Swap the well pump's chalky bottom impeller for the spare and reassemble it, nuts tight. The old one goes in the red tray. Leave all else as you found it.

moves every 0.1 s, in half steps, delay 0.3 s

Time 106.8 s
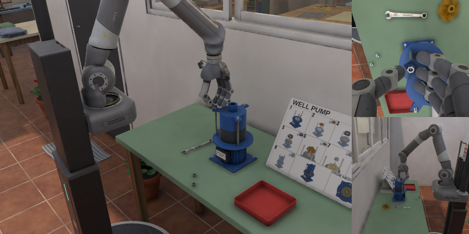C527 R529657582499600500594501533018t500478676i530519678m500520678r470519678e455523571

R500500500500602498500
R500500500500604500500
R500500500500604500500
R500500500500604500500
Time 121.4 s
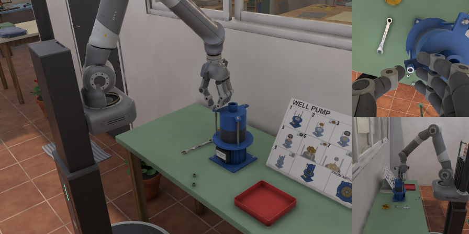C527 R529657582500600500559500419018t500478676i530519678m500520678r470520678e455523574

R500500500500604500500
R500500500500604498500
R500502500498604498500
R500506500500604500500
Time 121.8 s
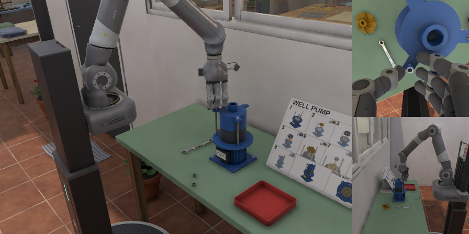C527 R529657582499600500493500400018t500478676i530519678m500520678r470520678e455524577

R500508500500604500500
R500508500500604500500e502504516
R500506500500580500500
R500504500500536500500
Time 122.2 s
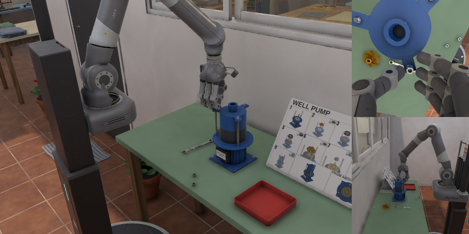C527 R529658582500600500423500436018t500478676i530519678m500520678r470520678e455524582

R500500500500508500500
hold
hold
R500500500500498500500t500505500i500496500m500494500r500496500
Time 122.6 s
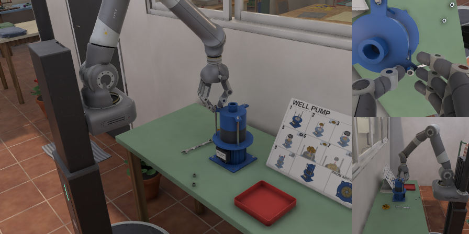C527 R529659582500600500403500478018t500478676i530519678m500520678r470520678e455525583

R500500500500494500500
R500500500500486500500i500496500r500496500
R500500500500474500500t500504500i500496500m500496499r500496500
R500500500500444500500t500502499i500500499m500498499r500500499
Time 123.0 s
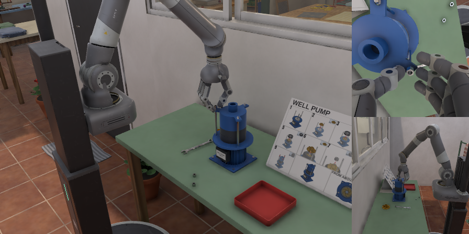C527 R529659582500600500403500476012t500481676i530517678m500516678r470517678e455525583

R500500500500414500500t500504498i500499499m500496498r500499499
R500500500500398500500t500507497i500499499m500495498r500499499
R500500500500396500500
R498500500500396500500i500498500r500498500
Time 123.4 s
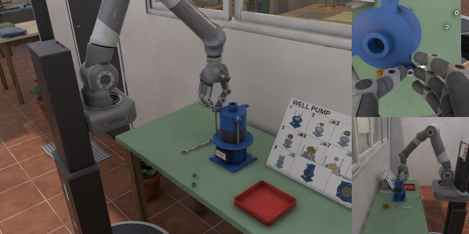C527 R529659582500600500421500438010t500482676i530514677m500515678r470515677e455525581

R498500498500396500500
R498500498500396502500m500494498
R500500498500396502500
R500500498500398500500r500499500
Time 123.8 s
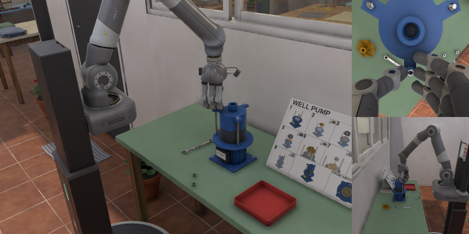C527 R529659582500600499489499401009t500483675i530513677m500515678r470513677e456524577

R500498498502398500500t500507498i500499500
R500500498500396502500m500493498
R500500498500396502500
R500500498500396500500
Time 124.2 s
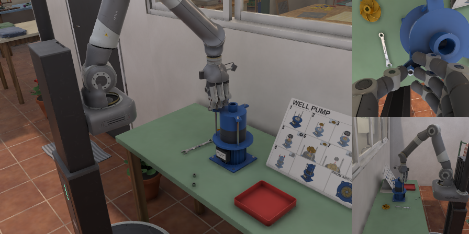C527 R529659582500600500563500422009t500484675i530512677m500516678r470513677e456524574

R500500498500396500500
R502500500500396502500
R502500500500396502500i500499500r500499500
R502500500502396500500
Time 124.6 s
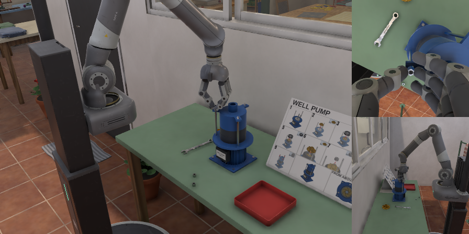C527 R529659582500600499600500491008t500484675i530512677m500516679r470512677e456524570

R500500500502396500500
R500500500500398500500
R500500500500398500500e505502479
R500500500500396500500
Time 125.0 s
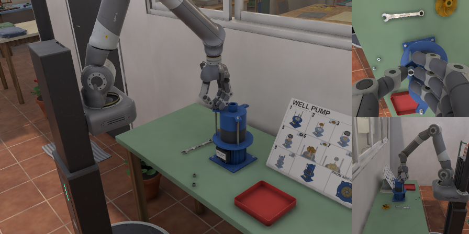C527 R529659582500600500582500557008t500484676i530511677m500516679r470511677e457524567

R500500500500396502500
R500500500500396502500m500491497
R500500500500396500500
R500500500500396500500
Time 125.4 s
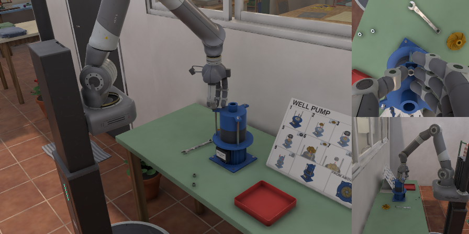C527 R529659582500600500517500599008t500484676i530511677m500516679r470511677e458524563

R498500500500396500500
R498500500500398500500
R498500500500396500500
R500500500500396500500
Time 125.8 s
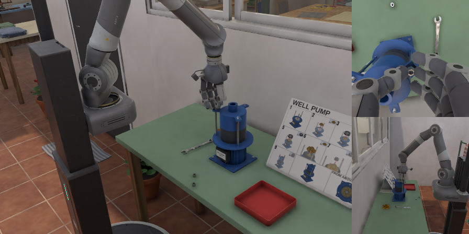C527 R530659582500600500441500581008t500484676i530511677m500516679r470511677e459525559

R500500500500424500500
R500496500500468500500
R498492500
R498488500
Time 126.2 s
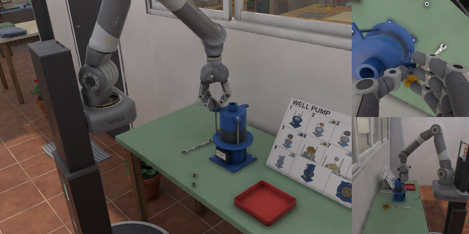C527 R530659582500600500401500512008t500484676i530511677m500516679r470511677e459525556

hold
R502496500
hold
R500500500
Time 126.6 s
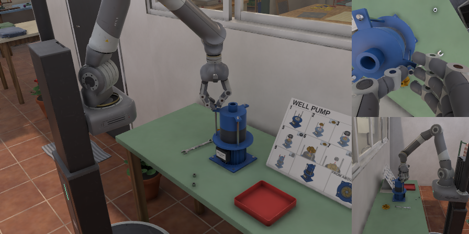C527 R529657582500600500400500510008t500484676i530511677m500516679r470511677e458524556

hold
R500486488500508500500
R502464469500524500500
R500470441500538500500
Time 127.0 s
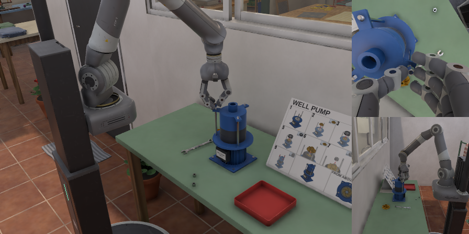C527 R529657582500600500401500510008t500484676i530511677m500516679r470511677e458524556

R498498415500548500500
R502524401500552500500
R502536401500552500500
R498544403500552500500
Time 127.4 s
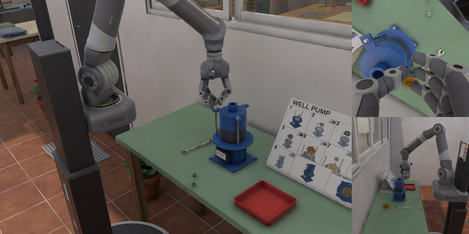C527 R529653567500600500409500540008t500484676i530511677m500516679r470511677e453523555

R499548407498554500500
R499552409498554500500
R500558413500552500500
R500564417500552498500
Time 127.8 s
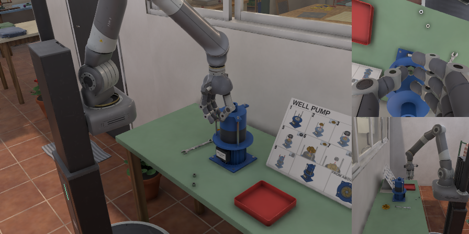C527 R529663546499600500432500574008t500484676i530511677m500516679r470511677e457525549

R501570423498552498500
R500578431498552500500
R500584441498552500500
R499590452498552498500
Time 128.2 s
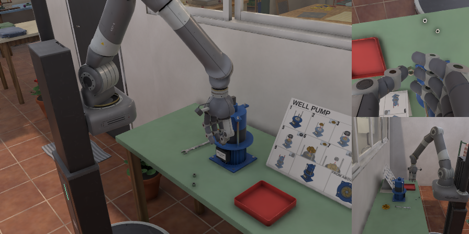C527 R529676530499600500462500593008t500484676i530511677m500516679r470511677e467532541

R500594460498552498500
R500596472498550498500
R501594482500548498500
R501578490500540498500
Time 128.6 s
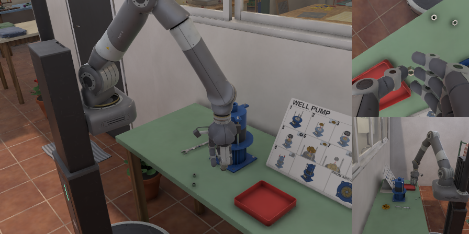C527 R529698517499600500507500600008t500484676i530511677m500516679r470511677e480543534

R501558496498530498500
R500540502498518498500
R500528502
R500520502
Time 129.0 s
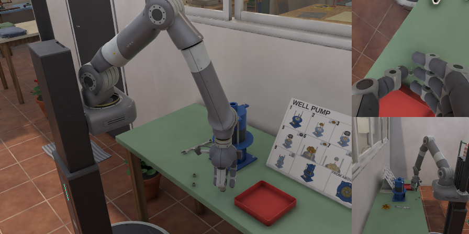C527 R529714515499600500534501594008t500484676i530511677m500516679r470511677e490555532

R500514500
R500508502
hold
R500500500
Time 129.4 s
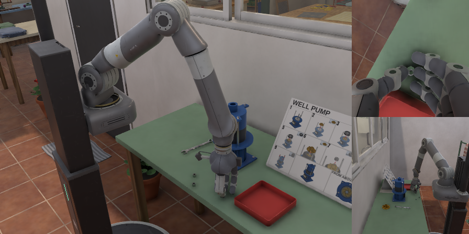C527 R529718515499600499535501594008t500484676i530511677m500516679r470511677e493559531

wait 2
Rt500503499m500495499
Rt500499500m500501500
Rt500498500i500502500m500502500r500502500
Rt500497500i500504500m500503500r500504500
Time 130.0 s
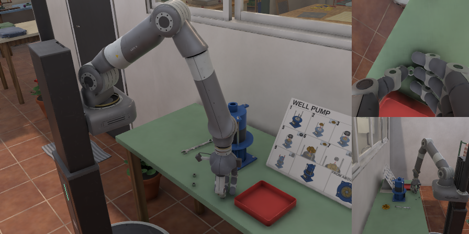C527 R529719515499600499535501594008t500484676i530511677m500516679r470511677e493559531

Rt500496500i500505500m500504500r500505500
Rt500494500i500508500m500505499r500507500
Ri500507501m500504499r500506501
Rm500502499r500505501
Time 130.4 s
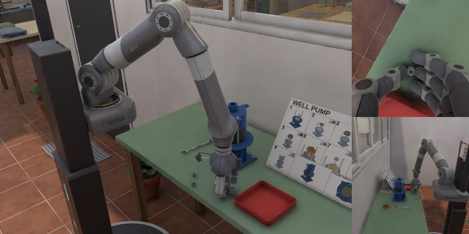C527 R529719515500600499535501594013t500482676i530513677m500518679r470513677e493559531

Ri500503501r500503501
Rm500499500
hold
R500498500i500501500r500501500
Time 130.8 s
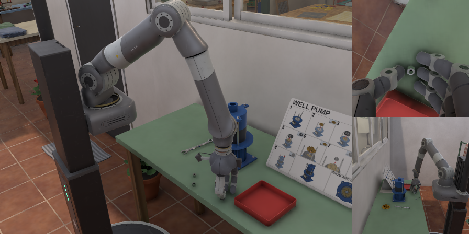C527 R529719515499600499535501594022t500477676i530521678m500522678r470520678e493559531

R500486500
R500468500
R498468502
R500484500
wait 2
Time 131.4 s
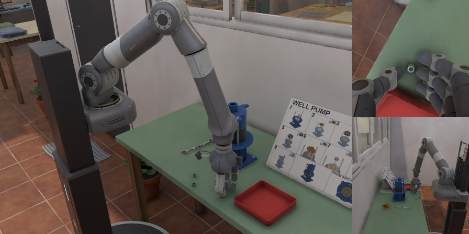C527 R529714515500600499535501594021t500477676i530521678m500521678r470521678e490555532

hold
Rt500495502i500507502m500505501r500507503
Rt500478506i500529506m500522505r500529506
Rt500457507i500565501m500547505r500565501
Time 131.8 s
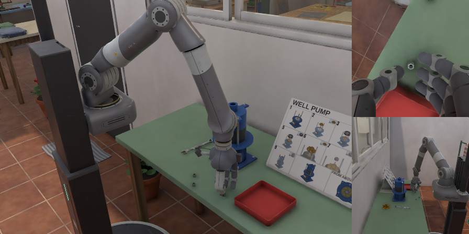C527 R529713515500600499535501594021t500477676i530521678m500521678r470521678e490555532

Rt500441500i500587483m500558500r500587483
Rt500446495i500575474m500549495r500575474
Rt500465493m500529494
Rr500520486
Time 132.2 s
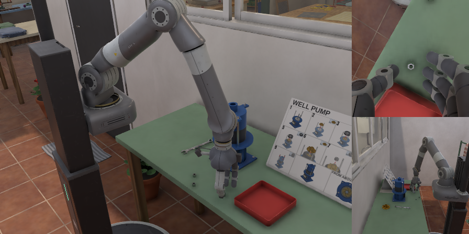C527 R529713515499600499535501594076t500452683i530563684m500551684r470563684e490555532

Rt500494497i500507494
Rt500498498m500500499
R501480504500516500500t500507499m500491500
R501448508500538500500t500511499m500489499
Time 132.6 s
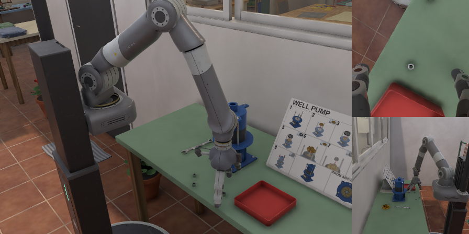C527 R529713515500600500535501594152t500410677i530622659m500590679r470624658e490555532

R505420518500556500500t500511499m500489499
R508408529500566500500t500509499m500490499
R512408543500570500500t500508500m500488500
R514412553500574500500t500507500m500487500
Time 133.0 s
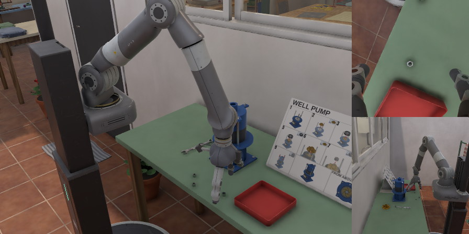C527 R530706516500600500552501585140t500417676i530624657m500580678r470623659e486548538

R517416560500572502500t500507500m500487500
R520420566500570502500t500507500m500488500
R522426570500552502500t500507500m500487500
R521430574500524502500t500508499m500487500
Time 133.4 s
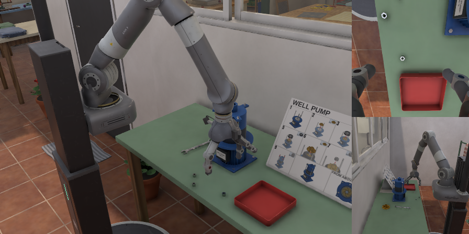C527 R532686526501600499589500545117t500426676i530624657m500566678r470623659e478536555

R521432576t500509499m500488500
R523434579t500509500m500488500
R524436581t500510500m500488500
R523438579t500510500m500490500
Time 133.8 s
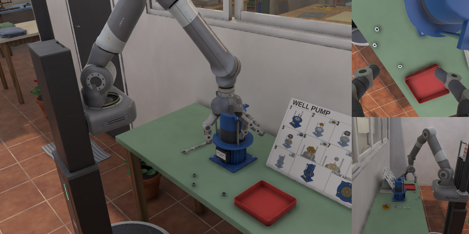C527 R537667544500600499599500515091t500435676i530624657m500550678r470623659e469530566

R523440588t500510500m500495500
R523442590t500510500m500497500
R521462576t500512500
R516490556t500512500
